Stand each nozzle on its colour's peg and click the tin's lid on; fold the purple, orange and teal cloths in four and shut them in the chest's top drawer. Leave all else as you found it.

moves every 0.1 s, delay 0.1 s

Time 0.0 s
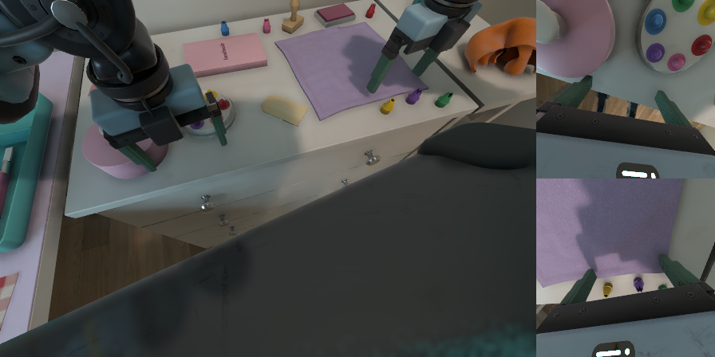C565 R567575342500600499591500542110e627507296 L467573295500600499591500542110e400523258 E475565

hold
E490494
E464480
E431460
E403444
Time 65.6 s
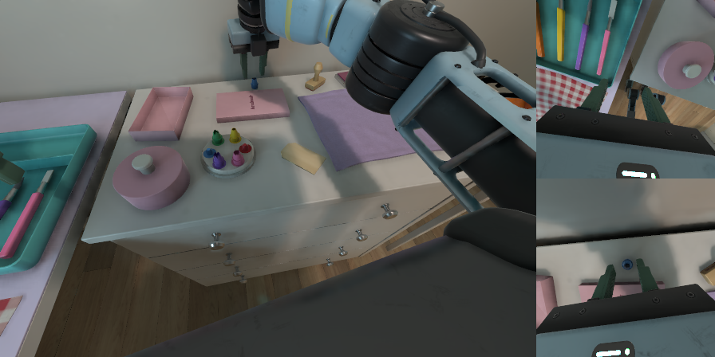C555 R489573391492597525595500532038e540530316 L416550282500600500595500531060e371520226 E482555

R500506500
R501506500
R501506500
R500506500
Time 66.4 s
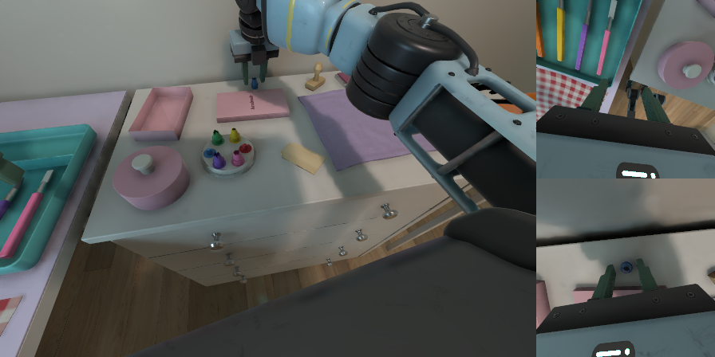C555 R489579391492597525595500532038e541533317 L416550282500600500595500531060e371520226 E482555

R500506500
R500505500
hold
hold
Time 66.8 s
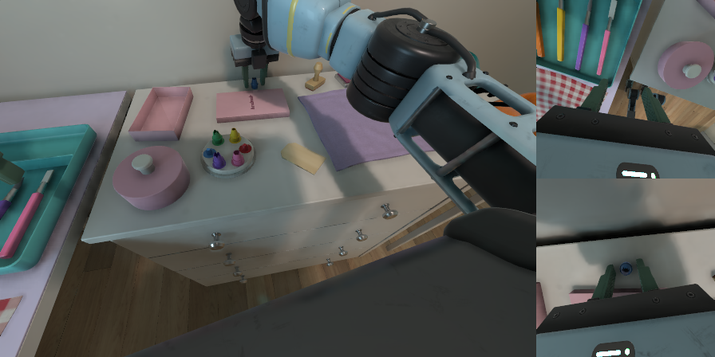C555 R489581391492597525595499532038e542534317 L416550282500600500595500531060e371520226 E482555

hold
R500500500500500501497
R500500500500500501497
R500500500500500500497
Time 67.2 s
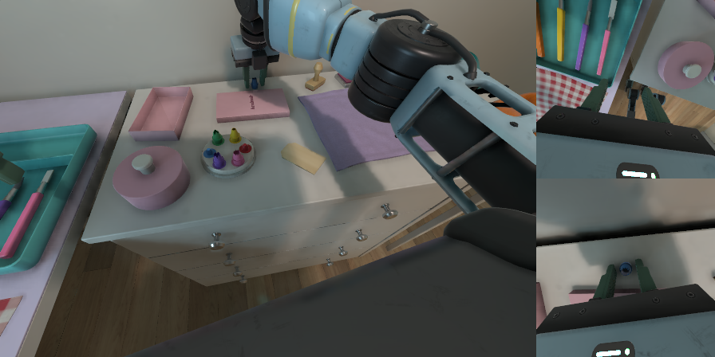C555 R490581391492597525595500531035e543534318 L416550282500600500595500531060e371520226 E482555

hold
R500500500500500500497
R500500500
R500500500500500500497
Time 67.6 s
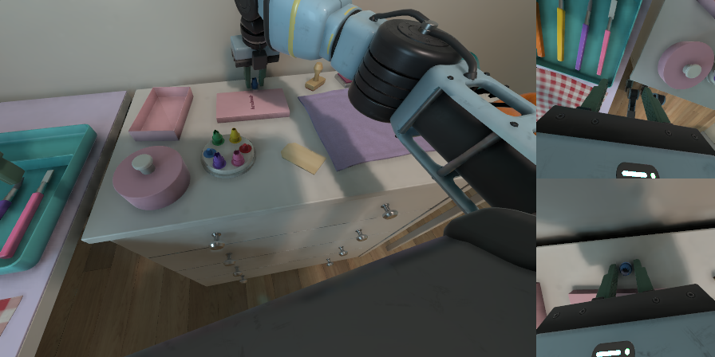C555 R489581391492597525595500531028e543534317 L416550282500600500595500531060e371520226 E482555

hold
R500500500500500500497
hold
R500500500500500500497
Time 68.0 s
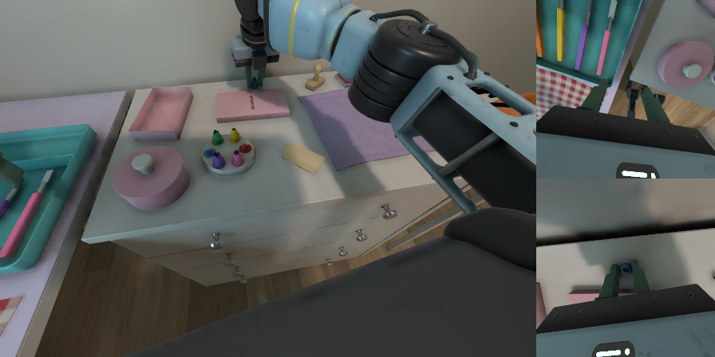C555 R489581391492597525595500532022e542534317 L416550282500600500595500531060e371520226 E482555

hold
R500500500500500500497
R500500500500500500497
R500500500500500500497
R500500500500500500497
R500500500500500500497
R500497500500500500497
R500488499500500500497
R500478497500500500497
R501469494500500500497
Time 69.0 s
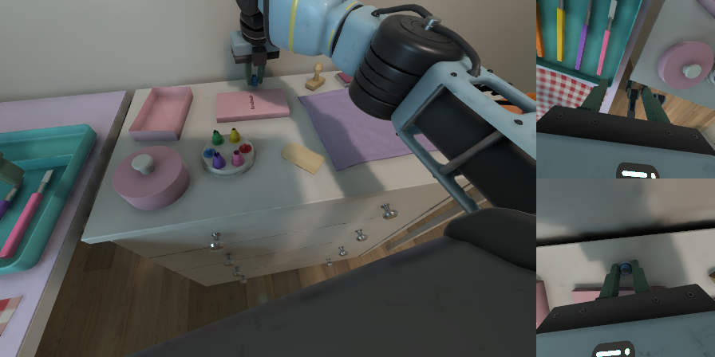C555 R489576390492597525595500532022e543532317 L416550282500600500595500531060e371520226 E482555

R500466490500500500497e508480500
R497471484500500500497e513481501
R494479476500501500497
R491488468500502500497
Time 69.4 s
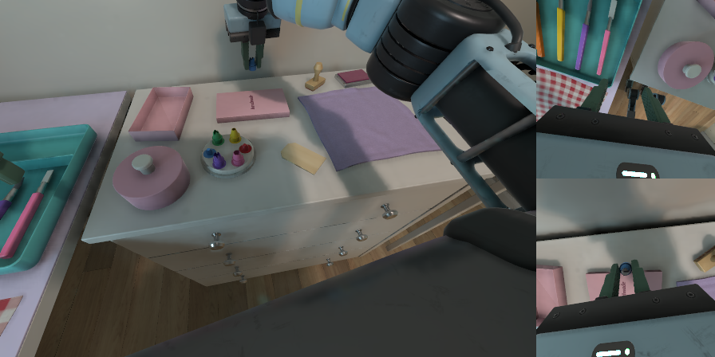C555 R488564383492596525595500531022e548525318 L416550282500600500595500531060e371520226 E482555

R489494463500502500497
R488497461499502500497
R488498460499502500497
R487498460499501500497
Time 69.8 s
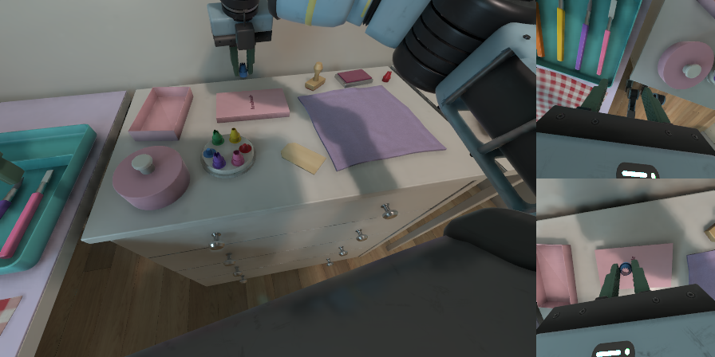C555 R483562367493596525596500528022e555524319 L416550282500600500595500531060e371520226 E482555

R487498459499501500497e504495500
R487497460500502500497
R488497459500502500497
R488497460499502500497
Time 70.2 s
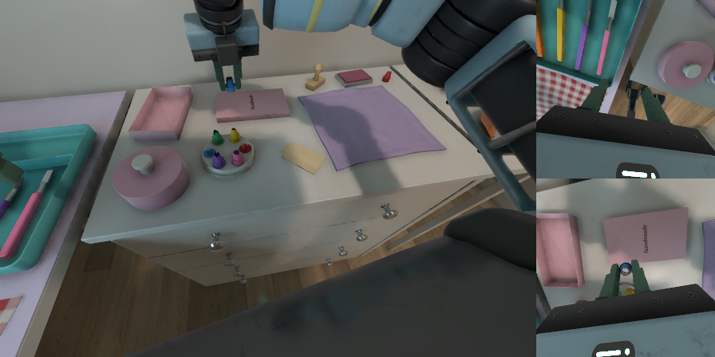C555 R478561349494596526597500526022e556522319 L416550282500600500595500531060e371520226 E482555

R487498460499501500497
R487498460499501500497
R487498460500502500497e490494497
R488499462500502500497e489491496
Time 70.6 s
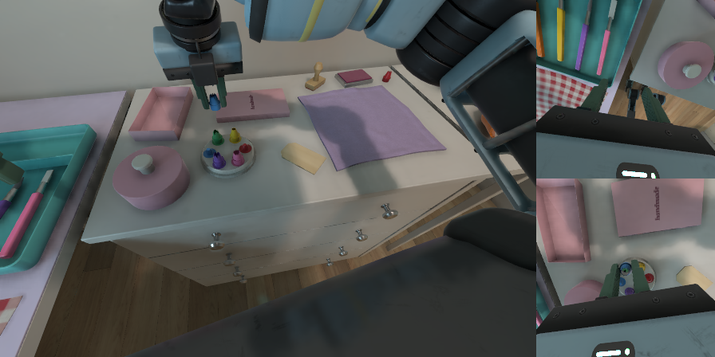C555 R473560332494596526597500523022e553521318 L416550282500600500595500531060e371520226 E482555

R490504466499501500497
R494513478499501500497
R496520489
R499520497
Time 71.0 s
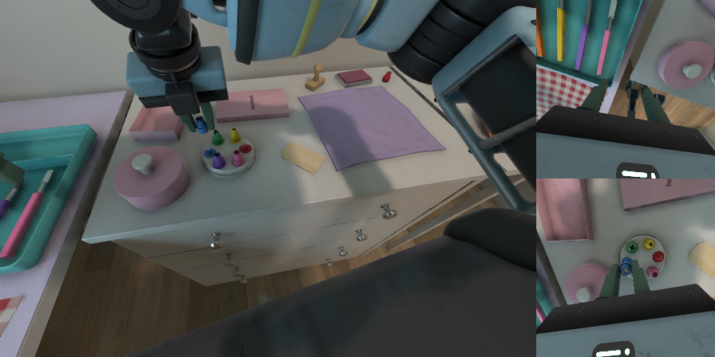C555 R470564322494597525598500521022e550522317 L416550282500600500595500531060e371520226 E482555

R500515500
R500507501
hold
R500500500
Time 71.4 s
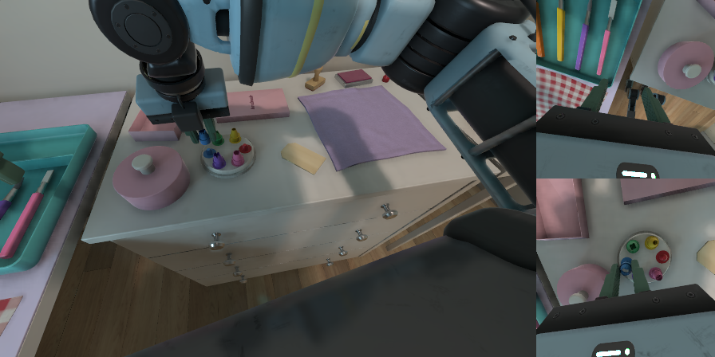C555 R470568322494597525598500522022e550524318 L416550282500600500595500531060e371520226 E482555

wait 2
R500502500
R500504500
R500505500
R500505501500500500497
R500506500500500499497
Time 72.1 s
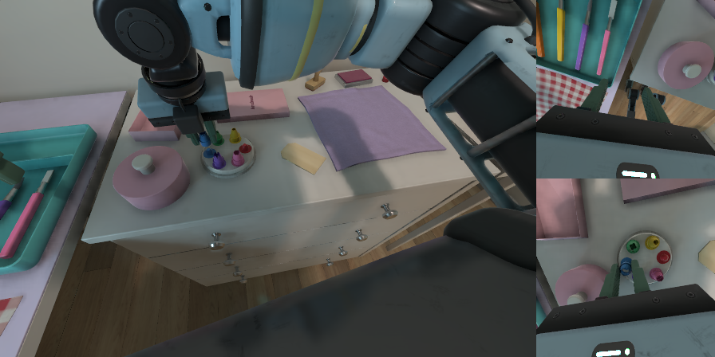C555 R470570322494597525598500522022e550525318 L416550282500600500595500531060e371520226 E482555

R500506500500500499497
R500506500500500500497
R500506500500500500497
R500506500500500500497
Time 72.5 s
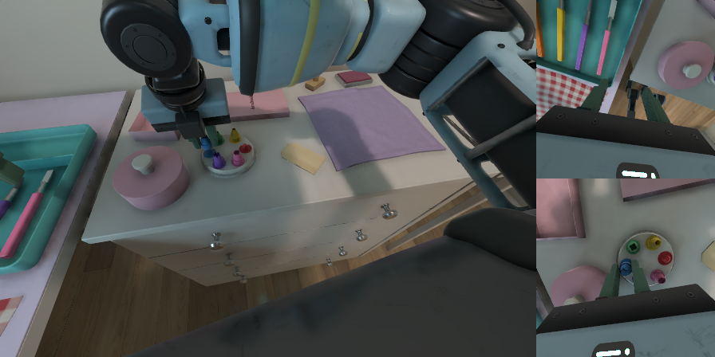C555 R470573322495597525598499521022e549526318 L416550282500600500595500531060e371520226 E482555

R500506500500500500497
R500506500500500500497
R500506500500500500497
R500505500500500500497
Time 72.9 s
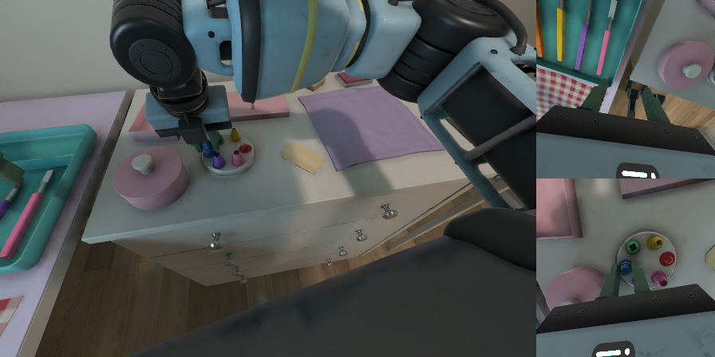C555 R470575322495597525598499521022e549528319 L416550282500600500595500531060e371520226 E482555

R500505500500500500497
R500505500500500500497
R500504500500500500497
R500500500
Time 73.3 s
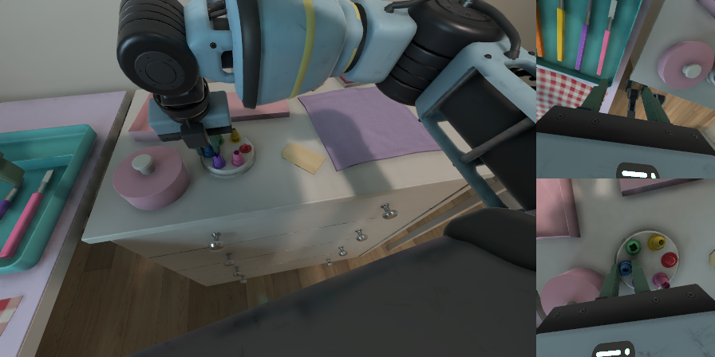C555 R470577322495597526598499522022e549529319 L416550282500600500595500531060e371520226 E482555

hold
R500500500500500500497
R500500500500500500497
R500500500500500500497
R500500500500500500497
R500500500500500500508
hold
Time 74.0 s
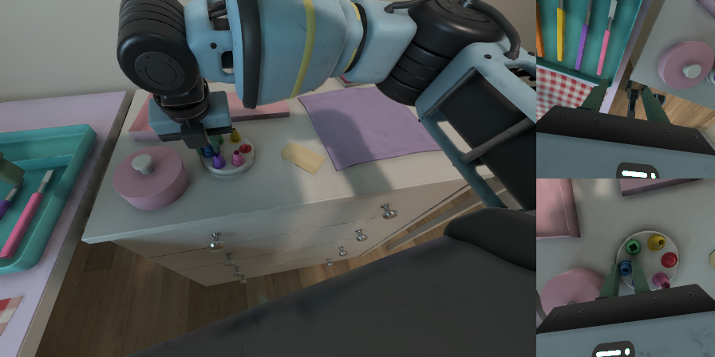C555 R470577322495597526598499522023e549529319 L416550282500600500595500531060e371520226 E482555

hold
hold
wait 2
R500490500
R500479501
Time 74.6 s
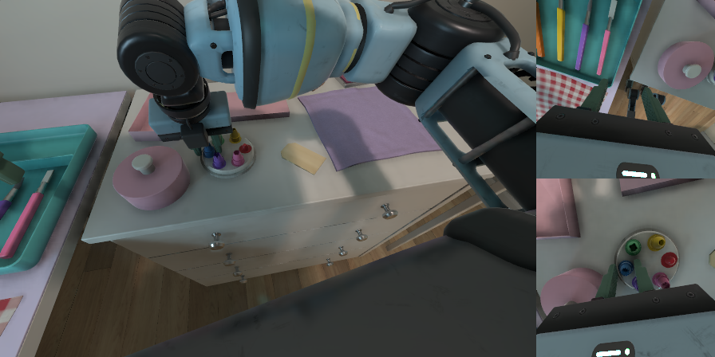C555 R470575322495597525598499521030e549528319 L416550282500600500595500531060e371520226 E482555

R502469501
R507467503500500500508
R517476510
R527487516499501500500e528495503
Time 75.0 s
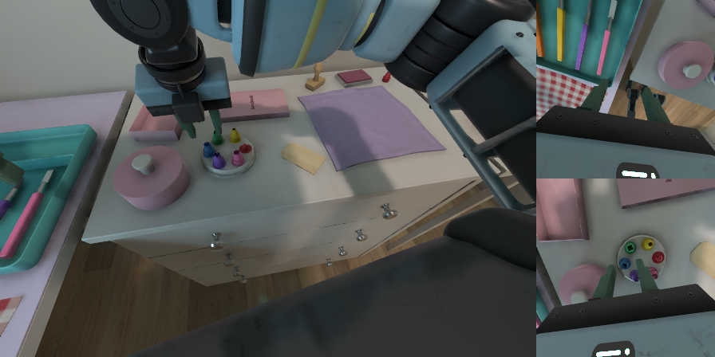C555 R474563324495597526598499521038e553523318 L416550282500600500595500531060e371520226 E482555

R534496520e533498503
R537499522499501500500
R538501522499502500500
R538500522
